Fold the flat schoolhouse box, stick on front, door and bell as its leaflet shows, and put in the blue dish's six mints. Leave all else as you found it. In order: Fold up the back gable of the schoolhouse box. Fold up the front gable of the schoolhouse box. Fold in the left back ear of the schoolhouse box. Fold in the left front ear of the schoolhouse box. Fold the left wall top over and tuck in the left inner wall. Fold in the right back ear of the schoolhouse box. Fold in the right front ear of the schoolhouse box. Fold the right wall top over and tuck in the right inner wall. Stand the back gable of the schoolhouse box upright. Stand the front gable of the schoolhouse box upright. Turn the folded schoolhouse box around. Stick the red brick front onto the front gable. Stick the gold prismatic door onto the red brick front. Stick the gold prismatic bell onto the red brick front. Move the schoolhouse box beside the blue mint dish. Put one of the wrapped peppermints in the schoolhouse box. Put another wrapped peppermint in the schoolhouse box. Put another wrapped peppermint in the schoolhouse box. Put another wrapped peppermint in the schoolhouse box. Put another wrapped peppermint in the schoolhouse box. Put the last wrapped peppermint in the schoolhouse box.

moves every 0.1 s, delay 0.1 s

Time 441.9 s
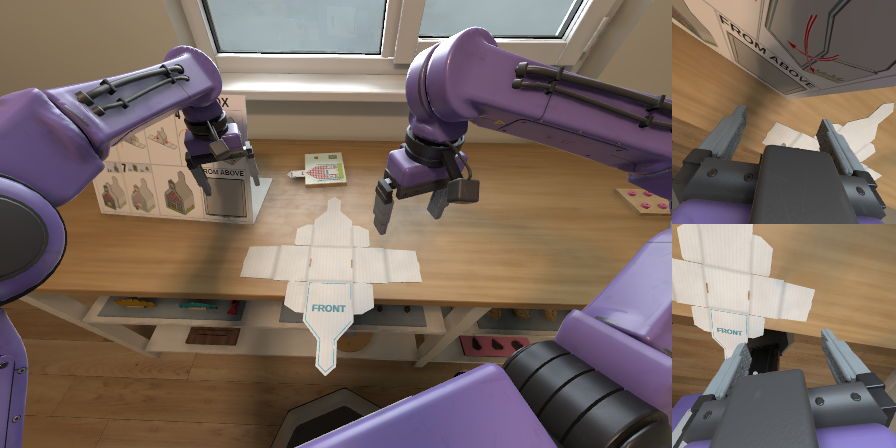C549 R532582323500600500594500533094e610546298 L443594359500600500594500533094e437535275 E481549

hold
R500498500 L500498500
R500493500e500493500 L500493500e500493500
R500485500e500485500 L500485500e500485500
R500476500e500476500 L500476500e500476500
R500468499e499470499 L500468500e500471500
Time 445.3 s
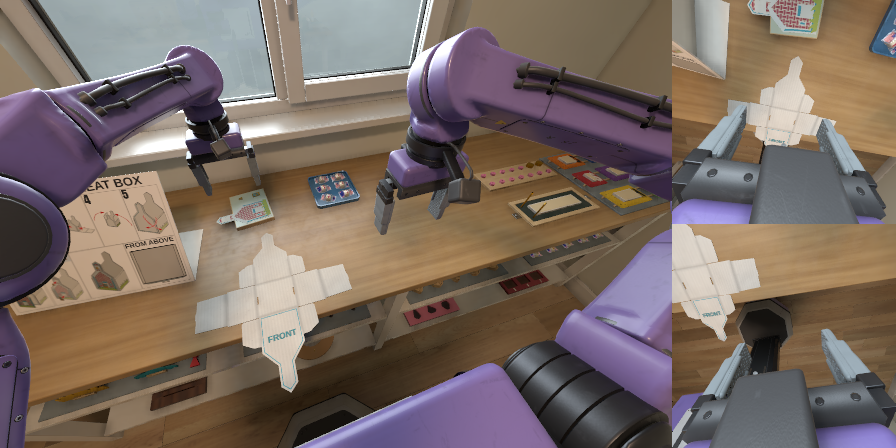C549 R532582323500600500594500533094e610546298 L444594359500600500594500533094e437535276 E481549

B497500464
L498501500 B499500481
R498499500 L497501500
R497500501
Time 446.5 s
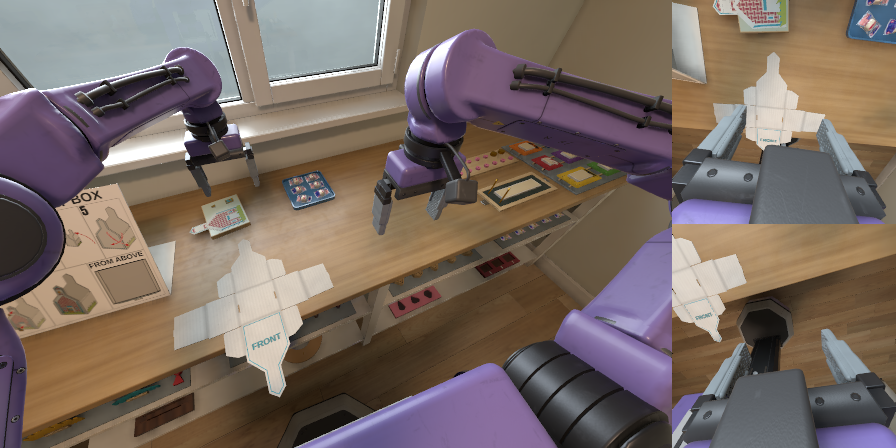C549 R529584323497600499594503533086e609546300 L442597359500600500594500534089e436535276 E481549

R448545501493498516468 L485567501500497500462
R440551501492498519500 L482576501500497500500
R437554501492498521465e483521528 L482580501500496500500
R435555500492498522500e481524529 L483579501
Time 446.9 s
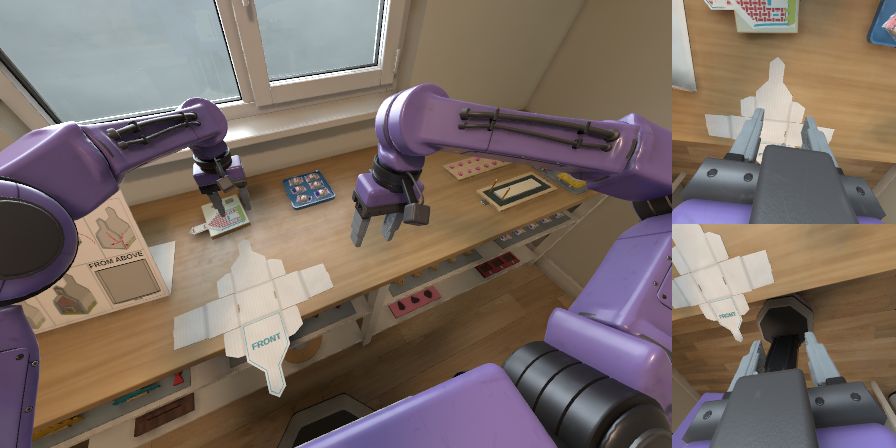C549 R513598323480598490591522534024e605550307 L438619359500600500593500537051e434540279 E481549

R435556500493498522476e479527530 L484576501501497500500
R435556500493499522500 L487566501501497500500
R435556499493499522500 L490553500
R435556498492499523500 L494534500
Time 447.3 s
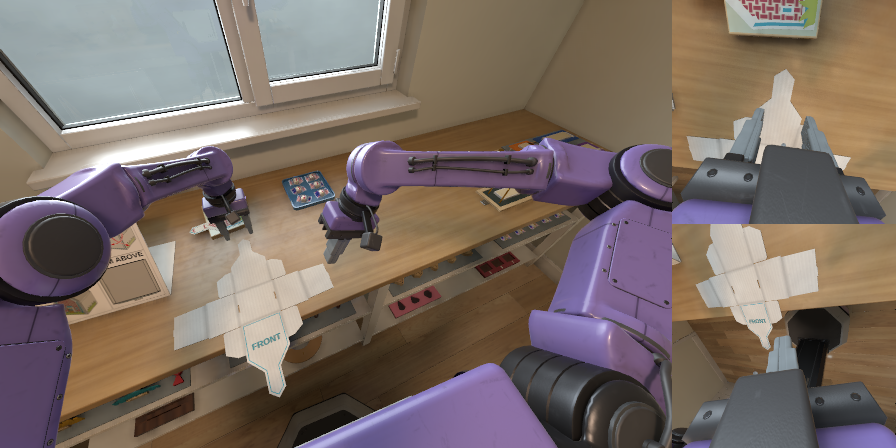C549 R493616323460590482584544533000e597558316 L433641359500600500592500540051e432550283 E481549

R436555498492499523500e467542527
R438554498493499522500
R441552498494499521500
R448545498495499518500
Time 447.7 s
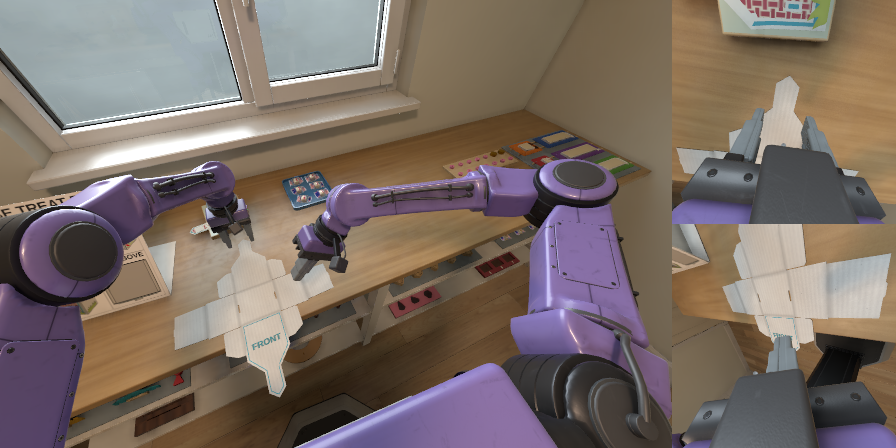C549 R473633322442577473571564529000e586570324 L432645359500600500592500540051e432553284 E481549

R458537498496500515500
R473523499
R486513499499501506500
hold
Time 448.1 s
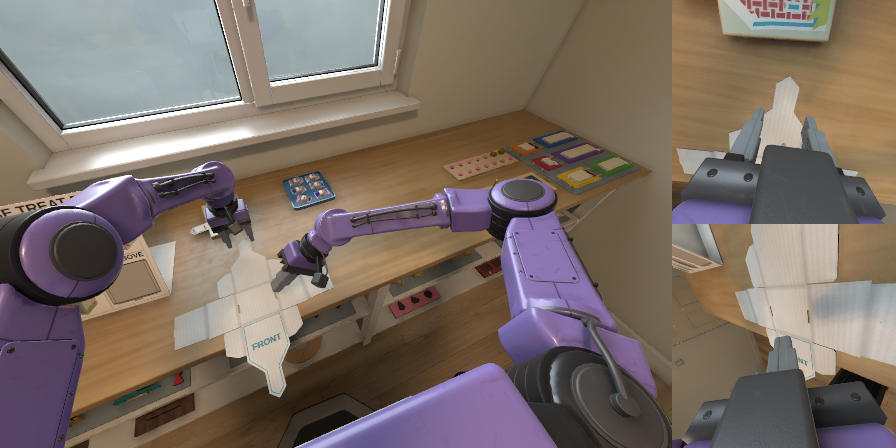C549 R463642322433568470562573527000e579580327 L433645359500600500592500540051e432553284 E481549

hold
hold
hold
R493508499 L498510503
R485517497e483511504 L497520507
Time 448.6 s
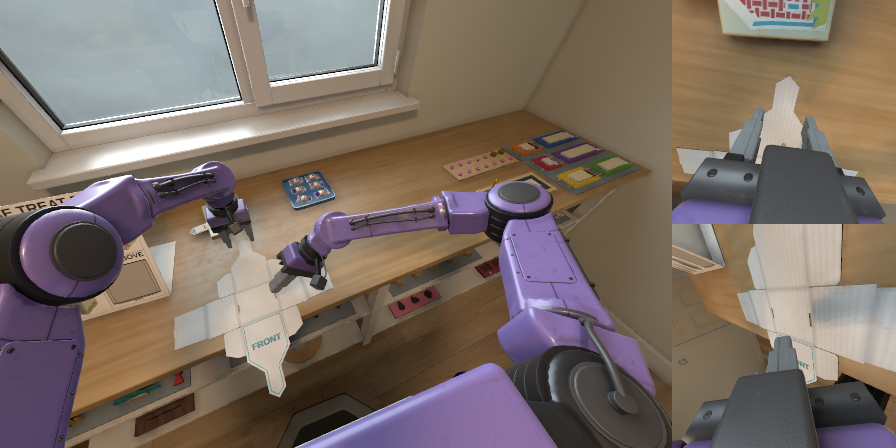C549 R463643322432567471561574527000e579580327 L433645359500600500592500540051e432553284 E481549

R480527496e478518504 L496530509
R479531497e475519504 L496533508
R484529498e481518502 L497529506
R490526498500499500500 L499523502
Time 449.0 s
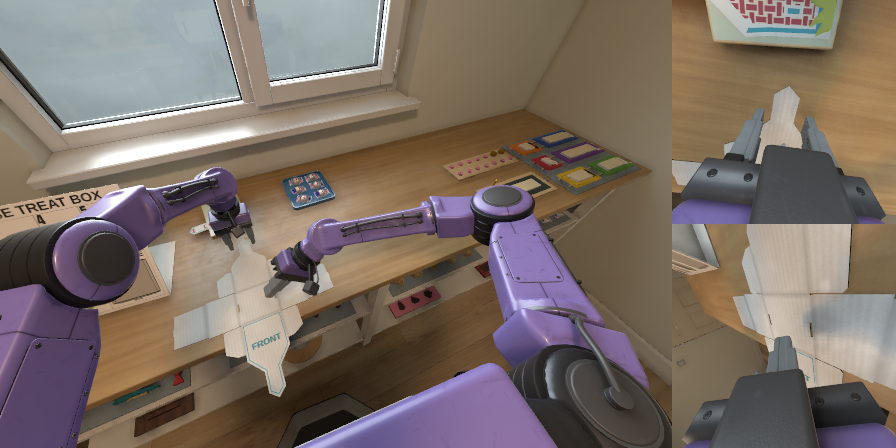C549 R457650320432567470561574527000e572586328 L431653362500600500592500540051e432562286 E481549

R495521498 L500514501
R498517499 L500507500500499500480
R499511499
hold
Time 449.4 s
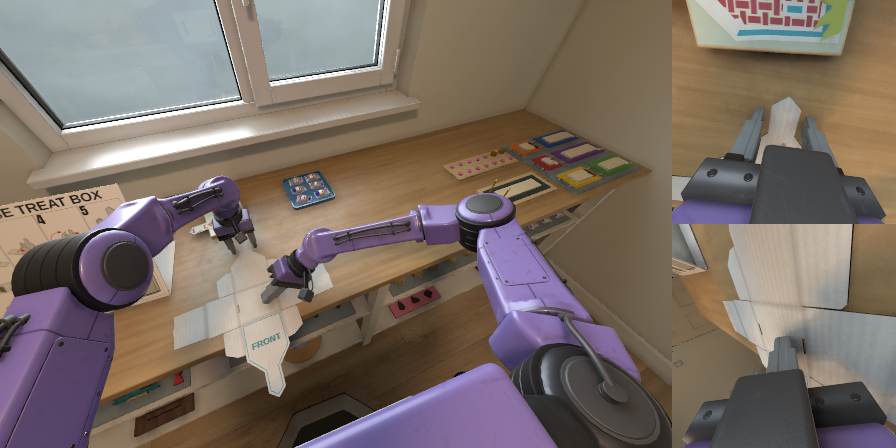C549 R455655321432567470561575527000e570589328 L431657363500600500592500540035e431565288 E481549

L500502500500500500500
R500508500 L500501500
L500496500501500500495
L501488499502500501500
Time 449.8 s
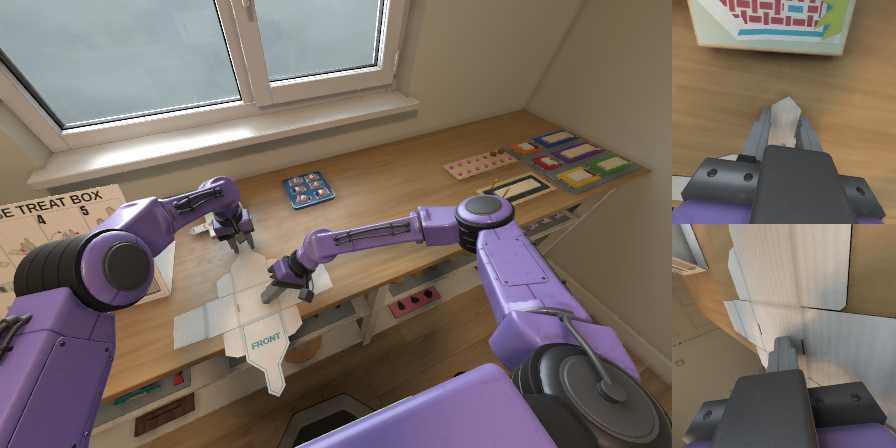C549 R455656321431566470560575527000e570589328 L431657363500600500591500540035e432565288 E481549

L502476497503500501500
L503464493504500502500
L506456487505500502500
L508452482506500502500
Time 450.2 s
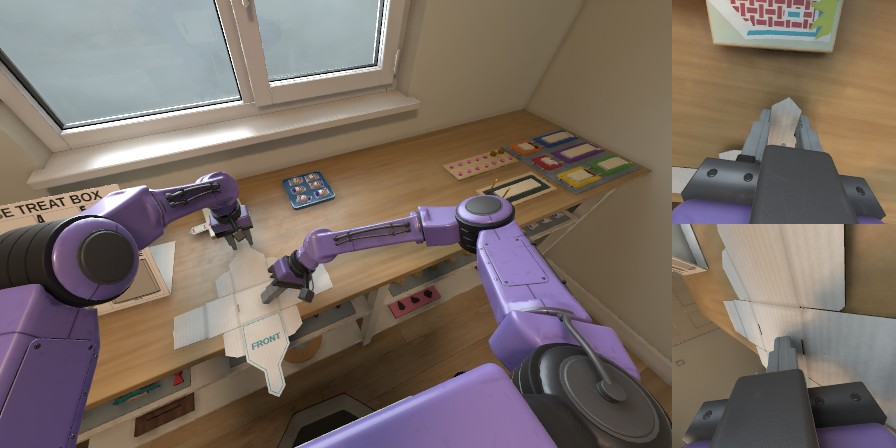C549 R455656320431566469560575527000e570589328 L431648361497600506591500541036e432553285 E481549

L511452475506500502500
L513454470505500502500
L515459465505500503500
L517464461505500503500e514448461
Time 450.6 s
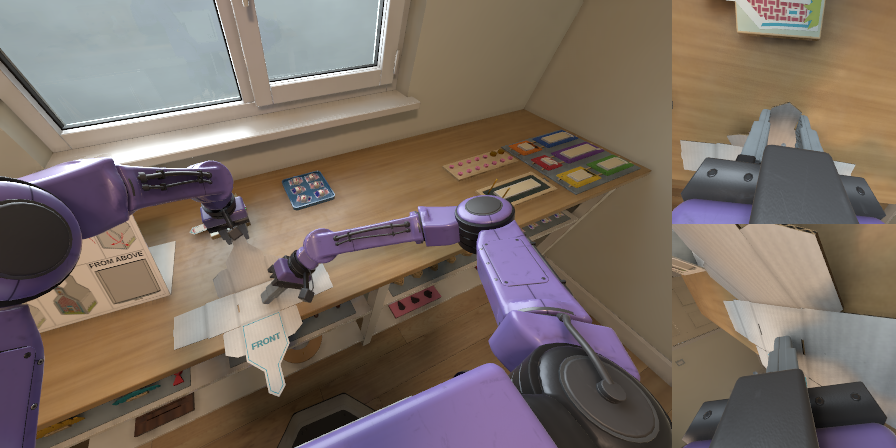C549 R455656321431566469560575527000e570589328 L435633354494599514591500541035e436534276 E481549

L519470457506500503500e517452459
L520476454506500502500
L522483451505501502500
L522490449505501502500
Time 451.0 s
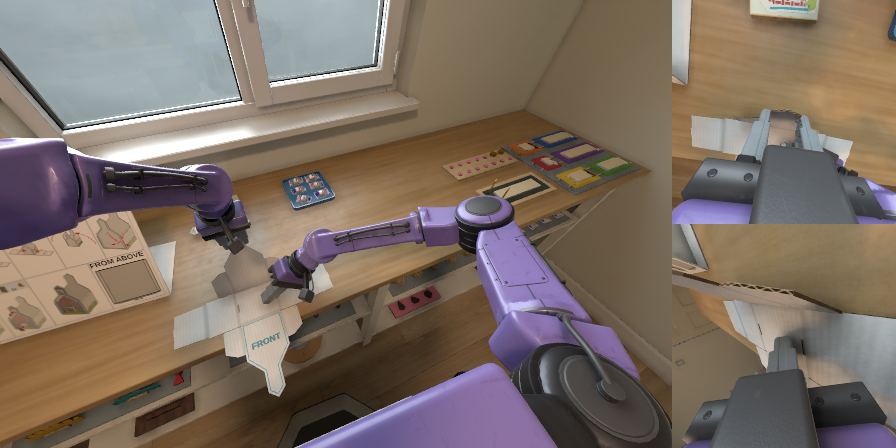C549 R455656321431566469560575527000e570589329 L441624341490597523591500541035e442520262 E481549

L522498449505500503500e522475459
L522504449505500502500e519480463
L520509454504500502500e515486470
L517512461503500501514e512490477
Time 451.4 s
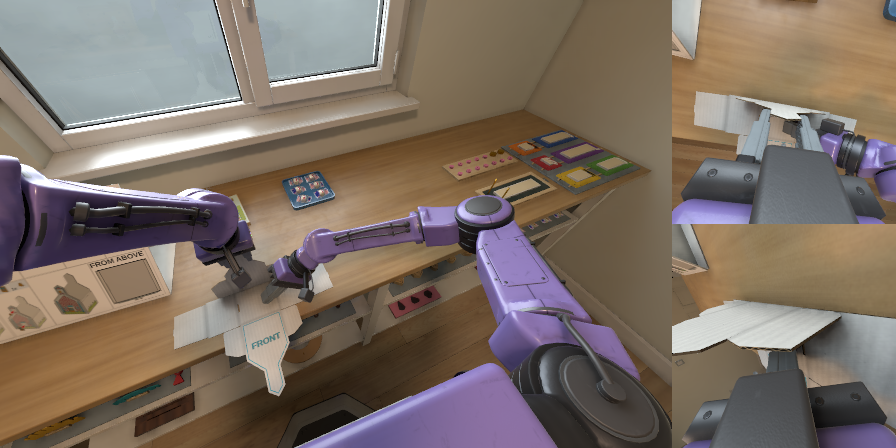C549 R454656321431566470560575527000e570589329 L447622326487594531591500541036e449512250 E481549

L511511475
hold
L501502495
L501501497498501499500
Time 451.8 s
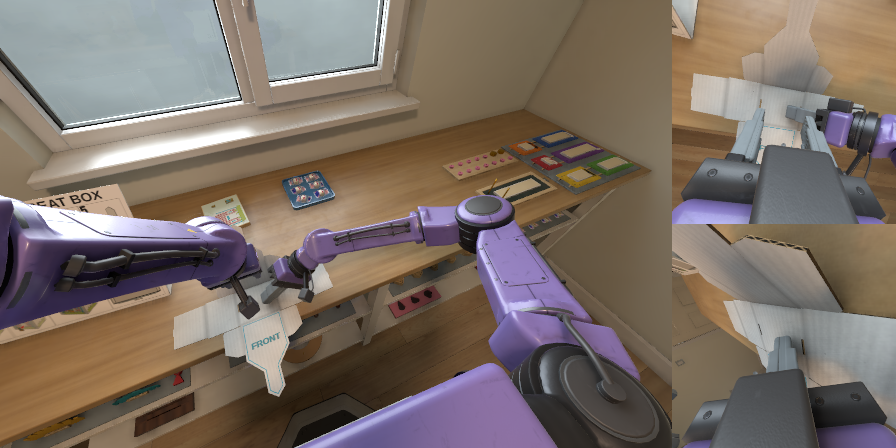C549 R455656321431566470560575527000e570589328 L450624319486594532591500541050e452511246 E481549

L505501486493501497500
L512503473486500494500
L519507456479500491500
L524514445474500489500
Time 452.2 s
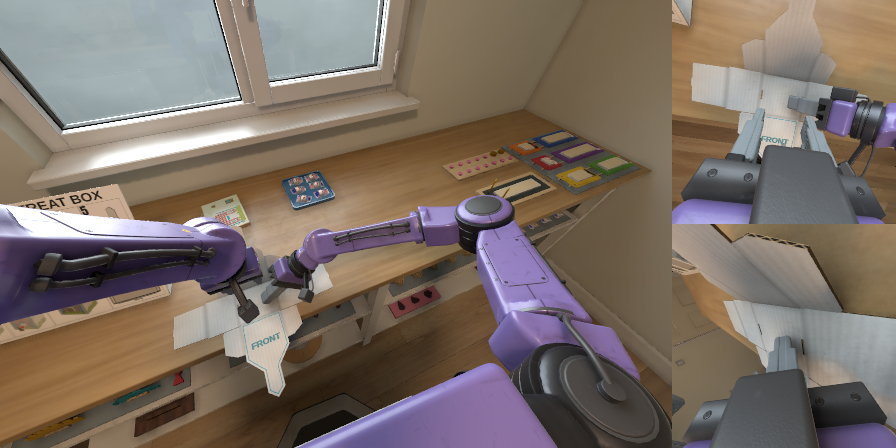C549 R455656321431566470560575527000e570589328 L453625312490597522591500541050e446510245 E481549

L526523439472500488500
L526532438472500488500
L525539441474500489500
L523545446475500489500
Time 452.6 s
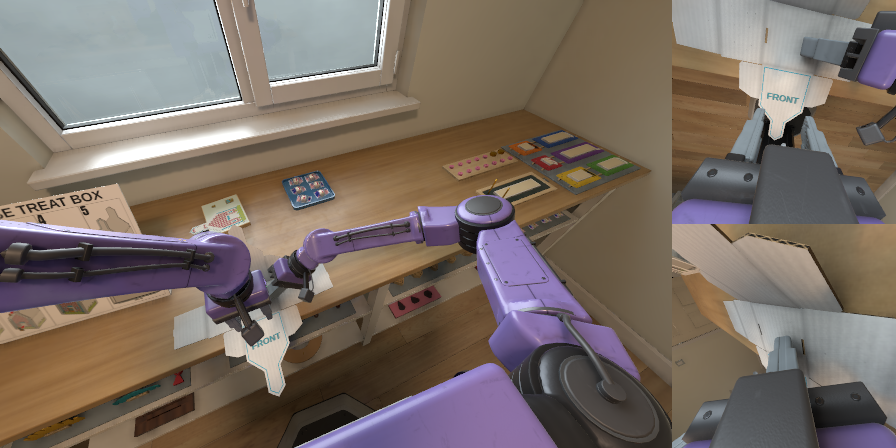C549 R455656321431566470560575527000e570589328 L462633294503600494591500541050e437512251 E481549

L519549455479500491500
L515552463482500492500
L511550473487500494500
L509546480491500496500
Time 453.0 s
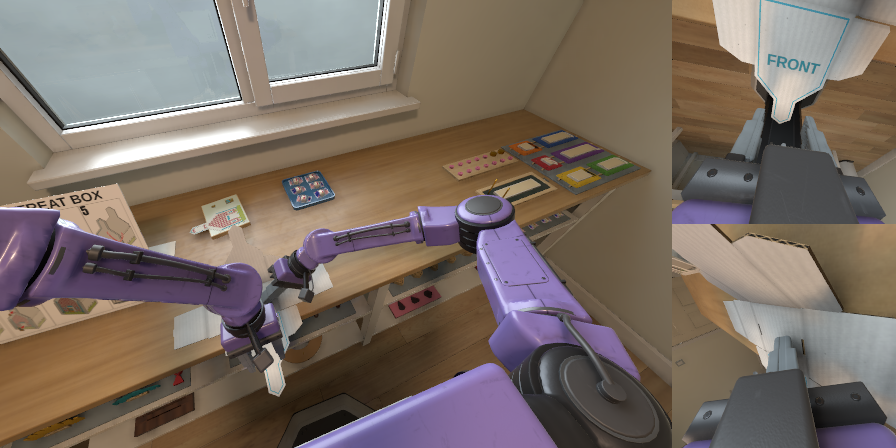C549 R455656321431566470560575527000e570589328 L467648281512596473591500541050e434523265 E481549

L506537486495500497500
L504527490
L502516495
L500508498500500500482
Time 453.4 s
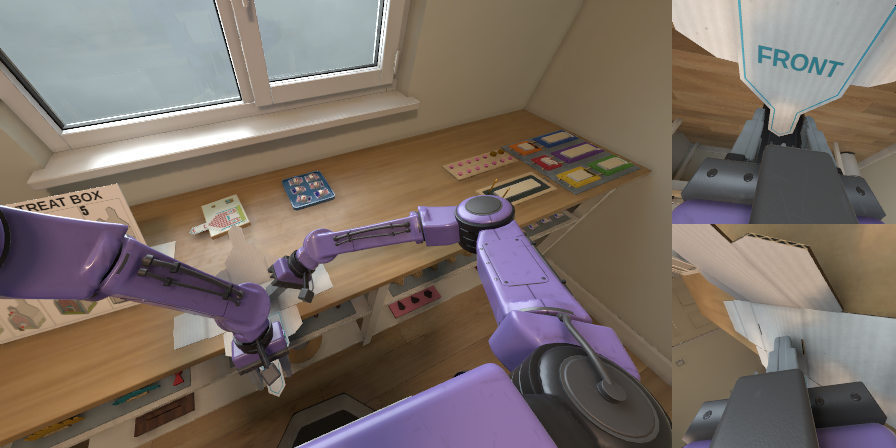C549 R455656321431566470560575527000e570589328 L469658277514594469591500540050e435530272 E481549

hold
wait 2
L499500501
L499494502500500500495e494497496
L499485503e492491491
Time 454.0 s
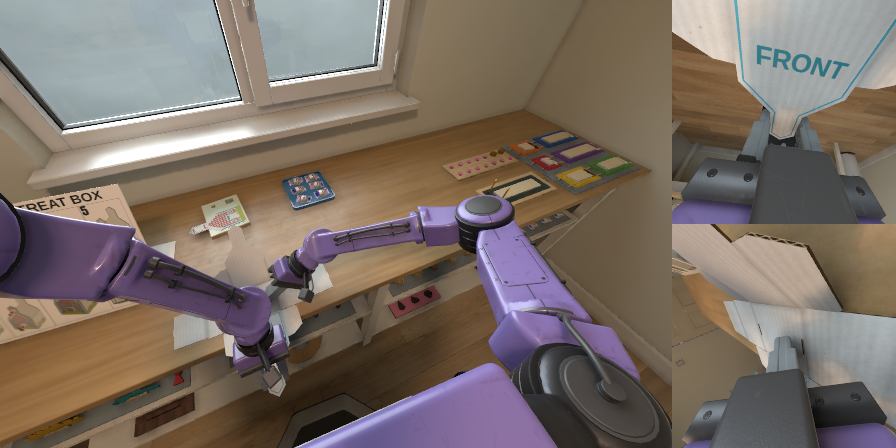C549 R455656321431566470560575527000e570589328 L469659277514594469591500540035e435530272 E481549

L497471507e489481482
L495459511
L492450518
L489446525
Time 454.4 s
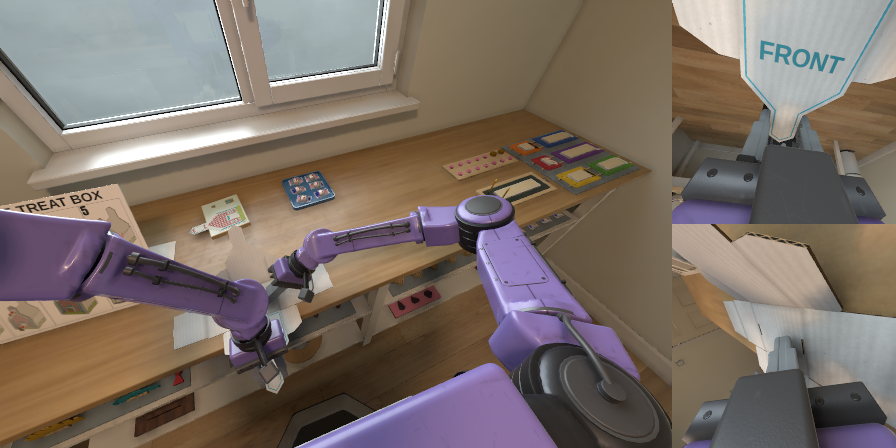C549 R454656321431566470560575527000e570589329 L468650278514594468591500541035e431524266 E481549

L486448533
L484451539
L481457545
L479463550
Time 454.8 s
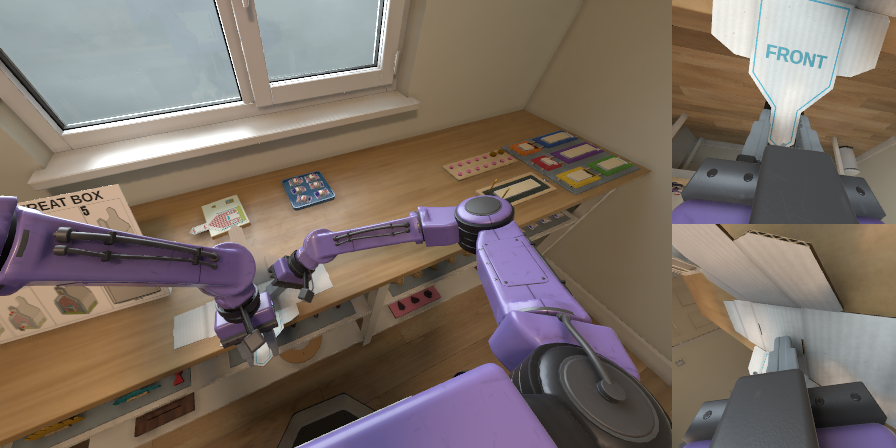C549 R454656321431566470560575527000e570589329 L465634287514594468592500540035e426519259 E481549

L477472554
L476479558
L475489560501500500506e494519520
L475496560501500500505e495523524
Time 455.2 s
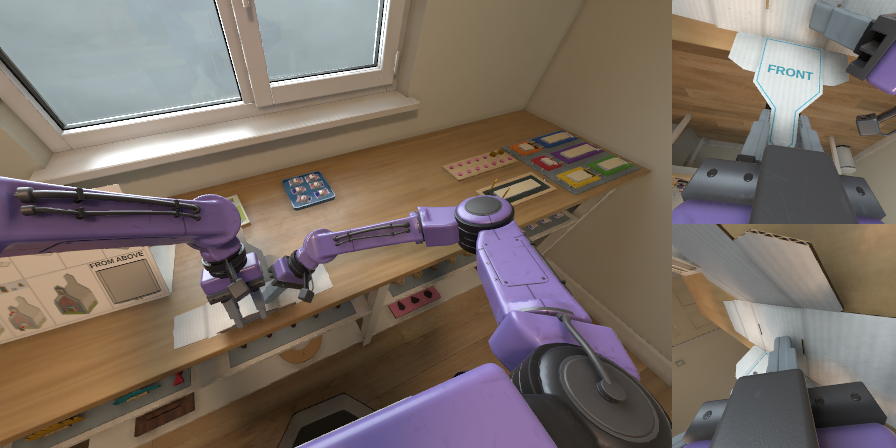C549 R454656321431566470560575527000e570589329 L458625302514594468592500540035e424522261 E481549

L477503554e496525525
L480507546502499501515e499523523
L486507532
hold
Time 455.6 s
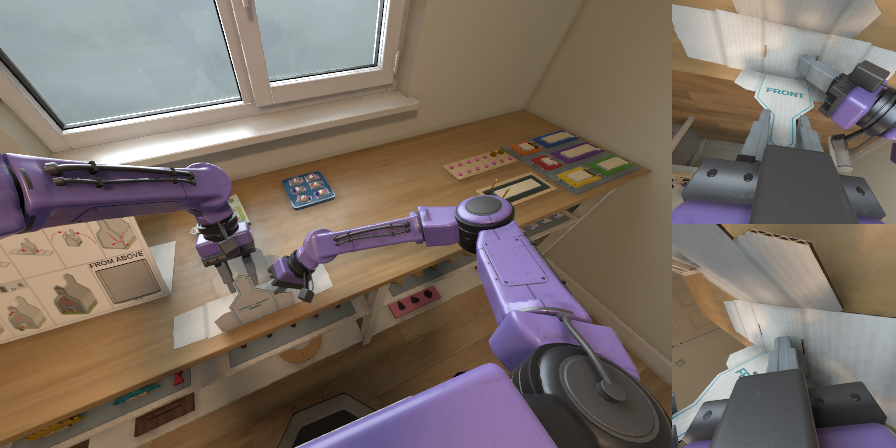C549 R455656321431566470560575527000e570589328 L451625318514593467592500540050e423529268 E481549

hold
L497500503502500500500
L491495503505499497500
L482490503511497495488
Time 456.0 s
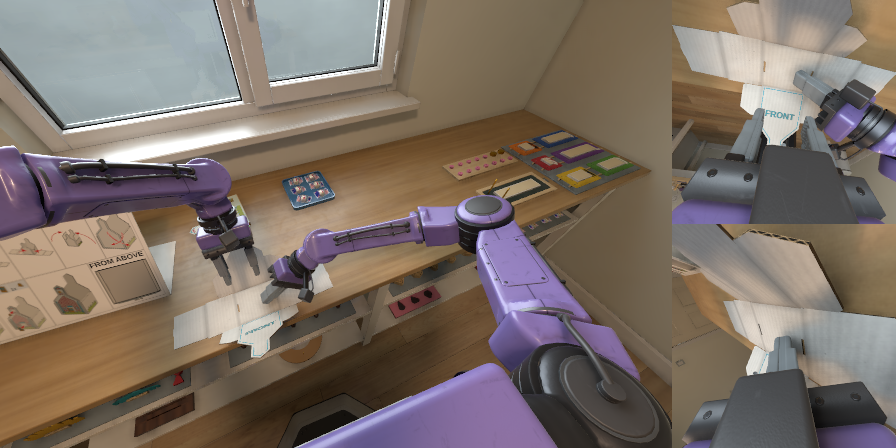C549 R454656321431566470560575527000e570589328 L449625320514594469591500540050e423529269 E481549

L468491500517496491500
L457497496522495488487
L450510493523495485500
L448522493524496484485
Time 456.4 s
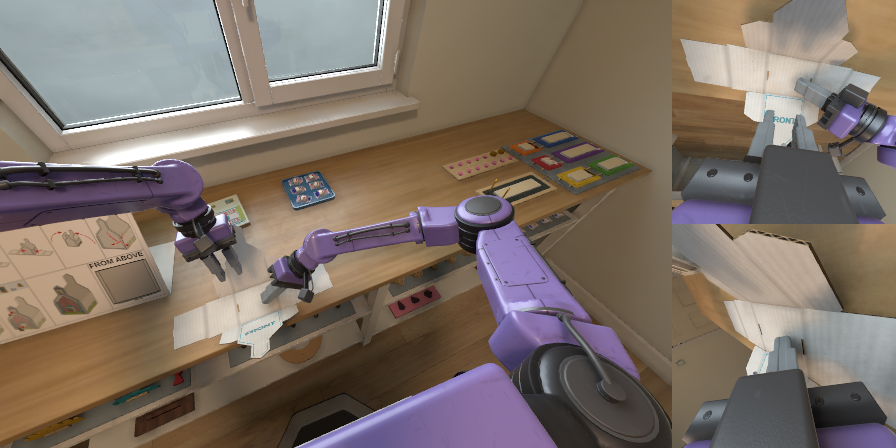C549 R454656321431566470560575527000e570589328 L440623320523596487589484543025e409525256 E481549

L450534494522497484500
L453543496521498484490
L461550499518498485500
L468553502515498486500
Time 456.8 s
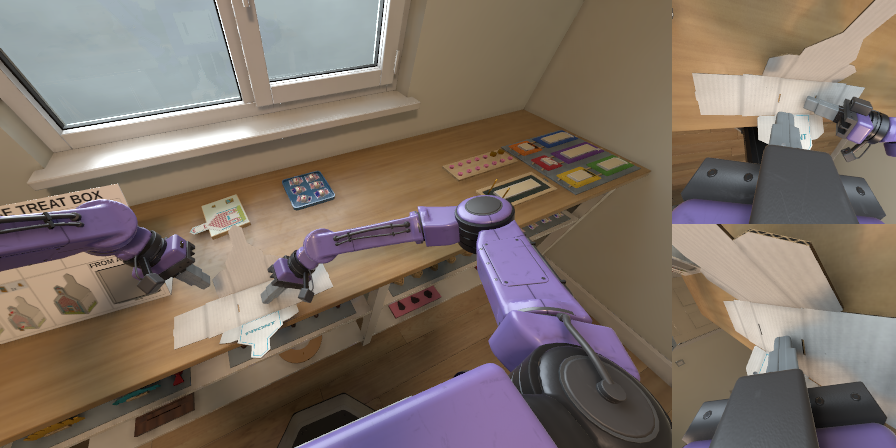C549 R455656321431566470560575527000e570589328 L425633318540591511583459539000e389536245 E481549

L479552505511498488500
L488547506508499491500
L495533505
hold
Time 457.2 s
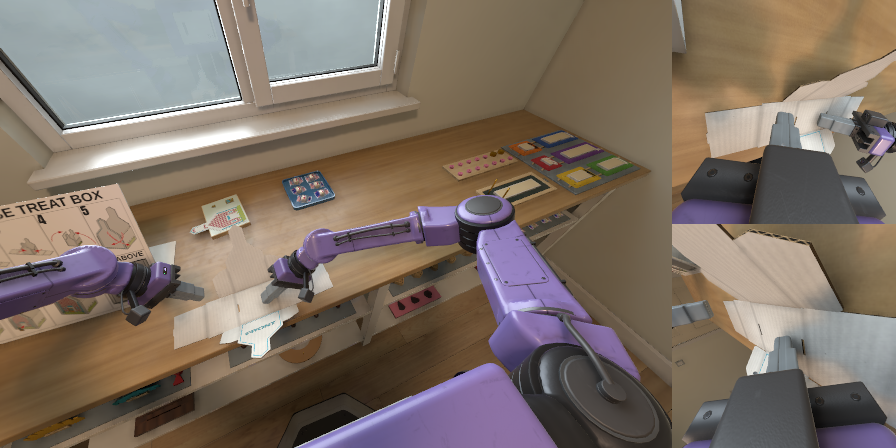C549 R455656321431566470560575527000e570589328 L419649319551583522576444534000e380551243 E481549

L500507503501500499500
hold
hold
hold
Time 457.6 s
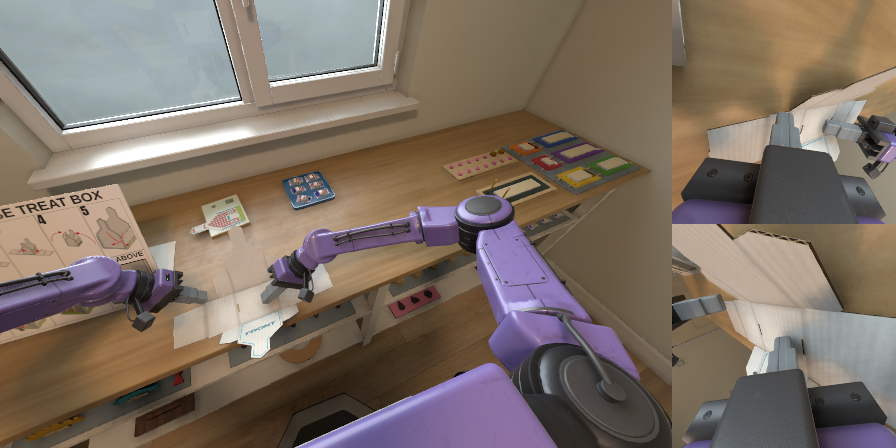C549 R454656321431566470560575527000e570589328 L418651320552582523575443533000e379553244 E481549

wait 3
L500501502
hold
hold
L499501501
hold
hold
L496504511
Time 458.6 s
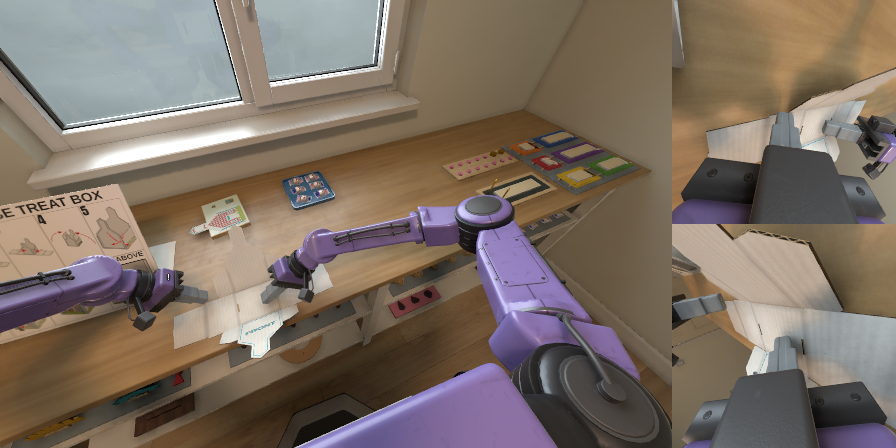C549 R454656321431566470560575527000e570589328 L418652320552582523575443533000e379553244 E481549

L493506521
L492509532
L495509535
L503508527e507514521
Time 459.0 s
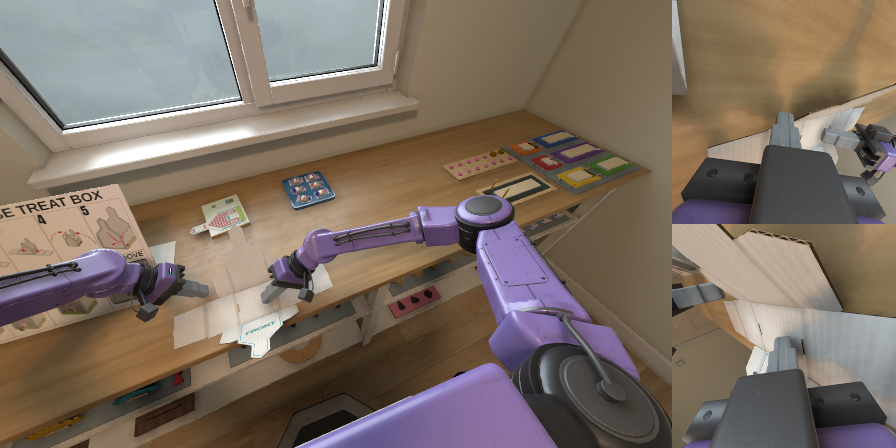C549 R455656321431566470560575527000e570589328 L416653327552582523575443533000e381556250 E481549

L510505515
L515502500
L517499488
L519495482
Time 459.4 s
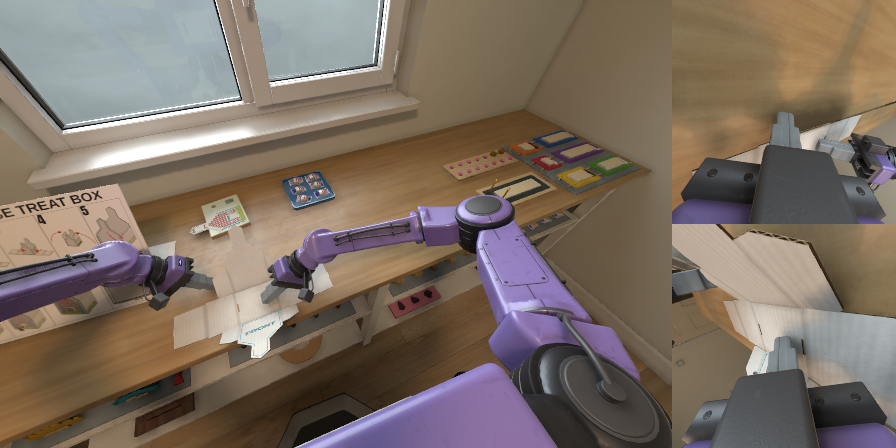C549 R455656321431566470560575527000e570589328 L420654329552582523575443533000e382557252 E481549

L522492481
L526490484
L528491487
L522494485
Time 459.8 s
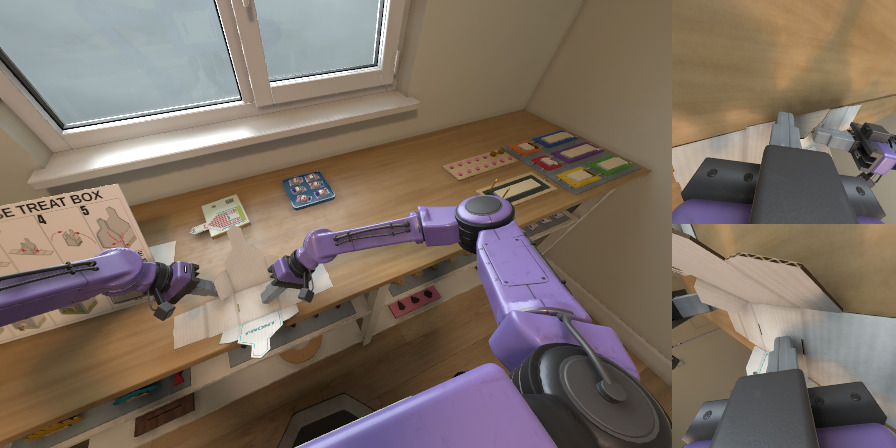C549 R454656321431566470560575527000e570589328 L427651324552582524575443533000e382552250 E481549

L514498479
L501502465
L491505452
L491507441
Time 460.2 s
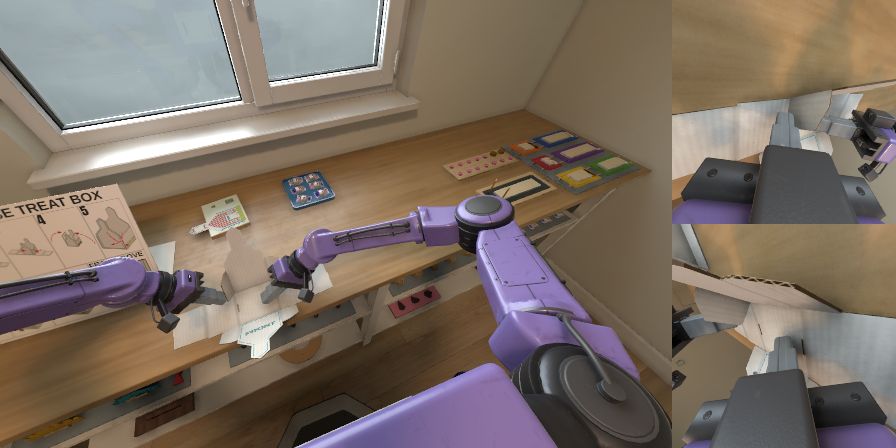C549 R454656321431566470560575527000e570589328 L430651315552582523575443533000e381549244 E481549

L496508435
L507508437
L515507444
L521506460
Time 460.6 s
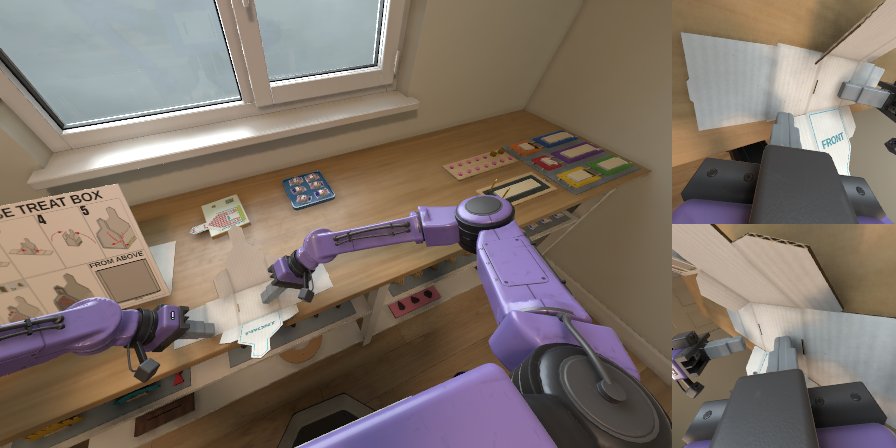C549 R455656321431566470560575527000e570589328 L430653296552582524575443533000e378546232 E481549

L522505477
L517504497
L510502512
L504498523
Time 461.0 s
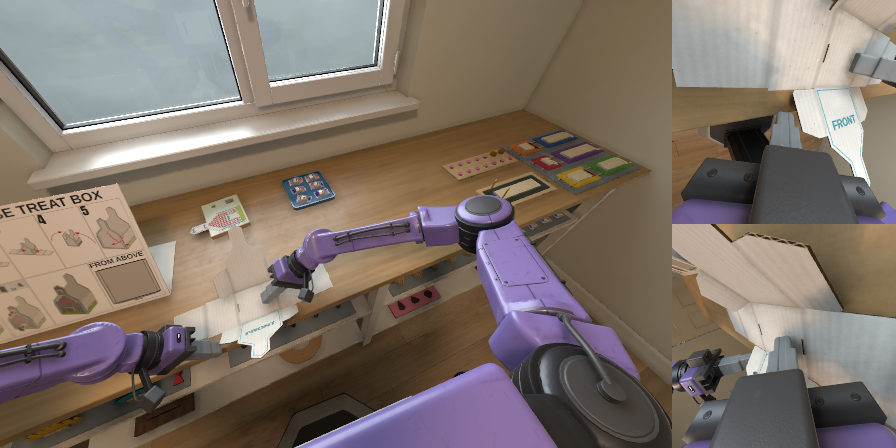C549 R454656321431566470560575527000e570589328 L436655291552582523575443533000e379545233 E481549

L500494528
L502491531
L506490532
L507491530
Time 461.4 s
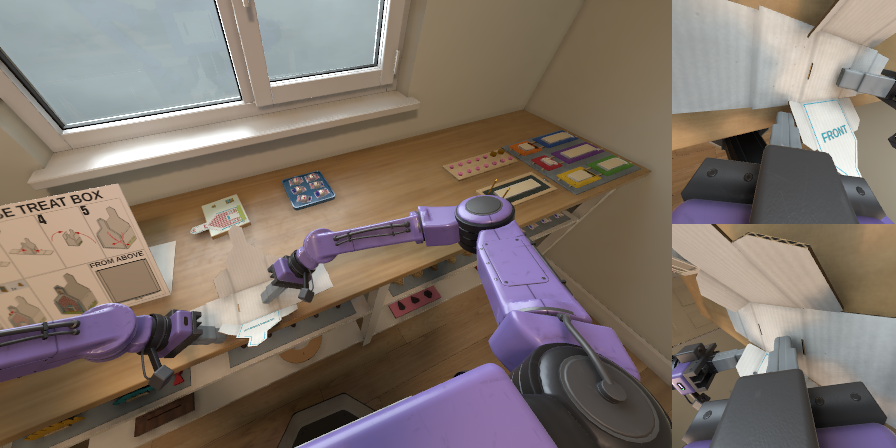C549 R455656321431566470560575527000e570589328 L437652300552582523575443533000e381545238 E481549

L503492527499500502500
L487494520498500505500e509492510
L469495513496500510500e510485504
L449499503494500515500e514478501
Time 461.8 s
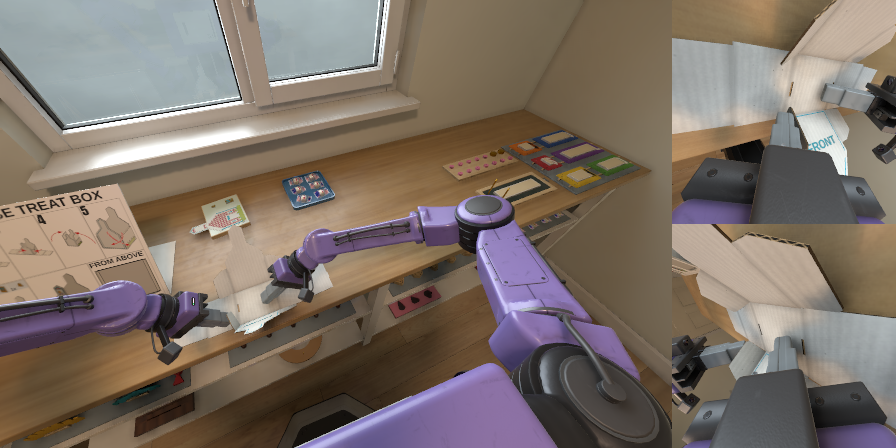C549 R454656321431566470560575527000e570589328 L435650306549585521578447534000e383542243 E481549

L435502494491500521500e523470505
L428508486488500527500e534465514
L427511481487500530500e542466523
L432512481487500530500e544472529
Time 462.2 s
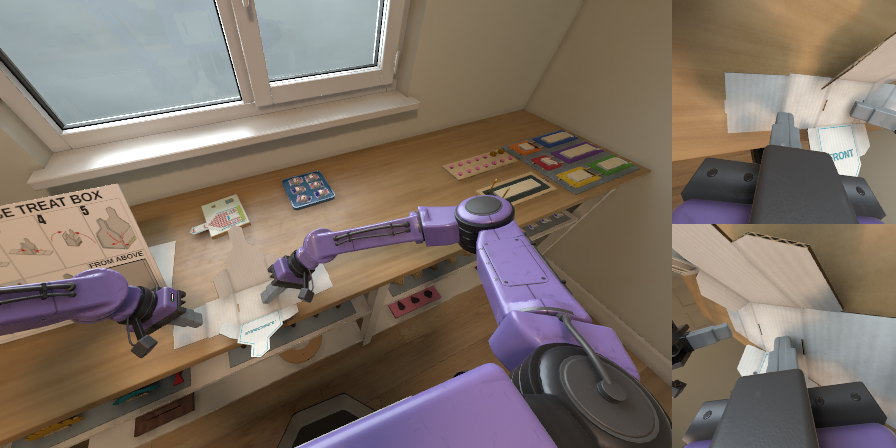C549 R454655321431566470560575527000e570589328 L415651303527596512588471538000e391533246 E481549

L441510483489500526500e541479529
L460507488492500518500e530488522
L477504494
L490502498498500505500
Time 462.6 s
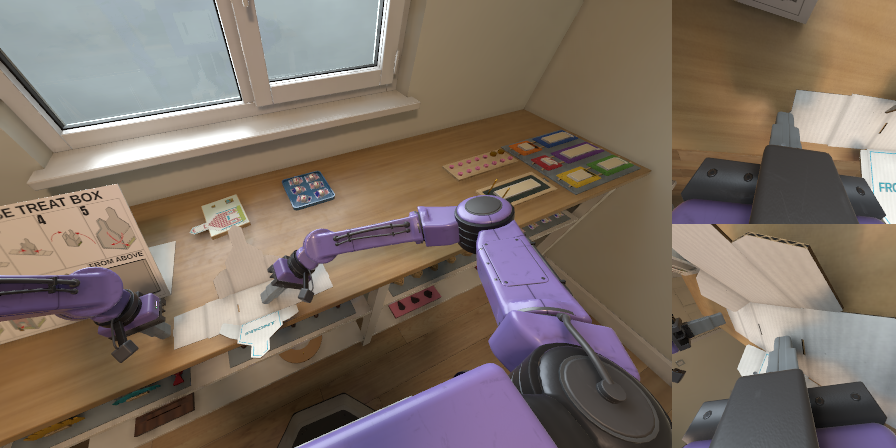C549 R454656321431566470560575527000e570589328 L400654298505600502592494540000e401528253 E481549

hold
hold
hold
L501505501
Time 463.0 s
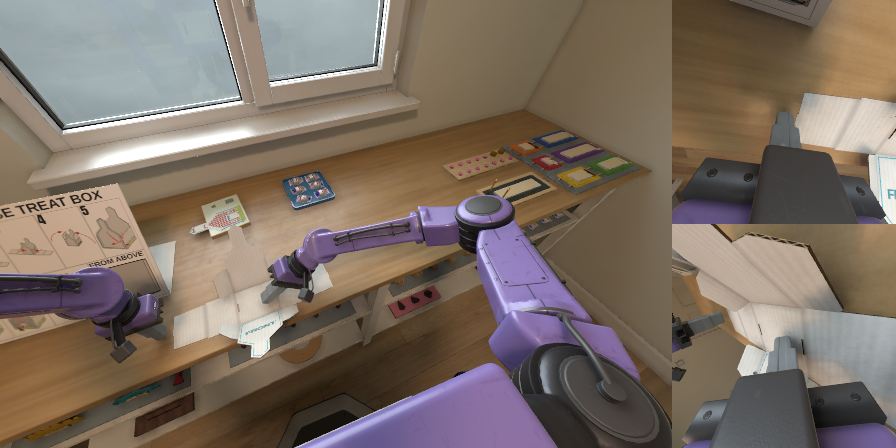C549 R454656321431566470560575527000e570589328 L399654298503600502592497540000e402528253 E481549

L502508501
L503512502
L503512502
L503509502
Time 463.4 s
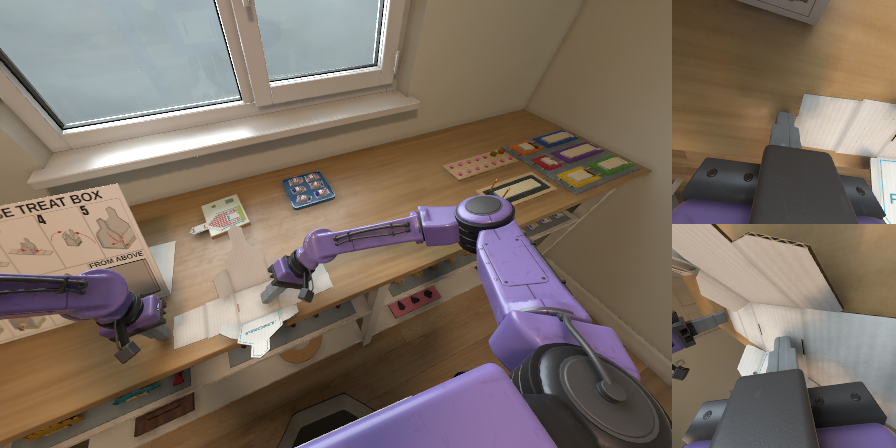C549 R454656321431566470560575527000e570589328 L400657298503600502592497540000e403529256 E481549

L504505503
L505502503
L507501504
L507496504
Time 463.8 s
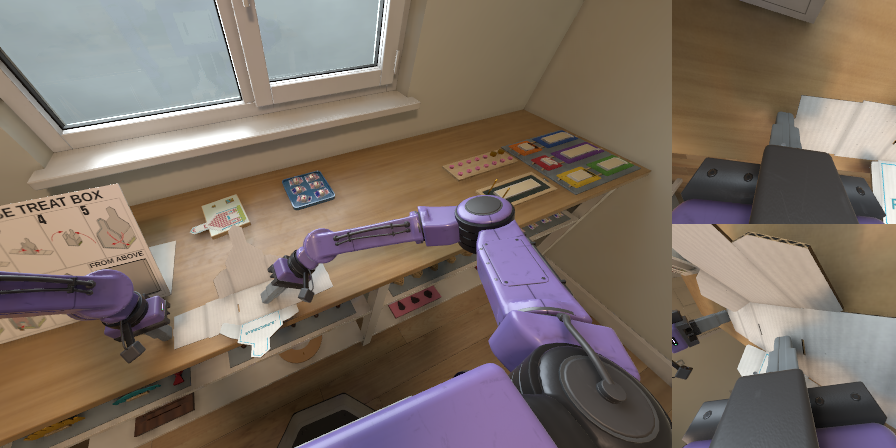C549 R455656321431566470560575527000e570589329 L402657299503600501592497540000e404530257 E481549

L505490503
L507481504
L510475505
L515472507
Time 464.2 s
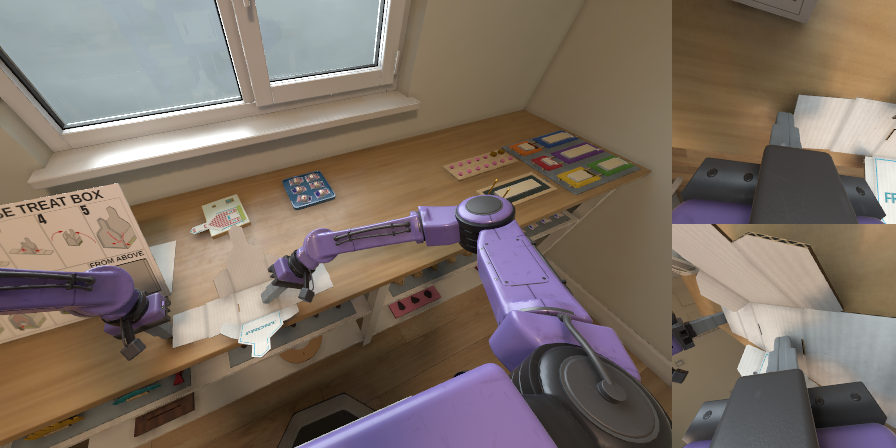C549 R455656321431566470560575527000e570589329 L403653300502600501592498540000e406527255 E481549

L520473509501500498500
R500508499 L525477512502500495500
L529483514504500491500
L531489514507500484500
